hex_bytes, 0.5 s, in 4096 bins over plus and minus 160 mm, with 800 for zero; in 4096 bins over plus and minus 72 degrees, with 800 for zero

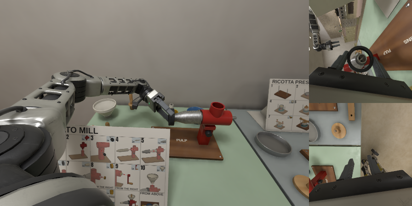R 464 260 64, 0 100 0, 18 0 -98, 41. L 65 342 406, 67 36 -66, 3 87 50, 71. Base. Head 41 34. Camera 503, 0 56 83, 100 0 0

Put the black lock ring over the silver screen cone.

800800800800800800A176347DD9A980080080071C800800800800800
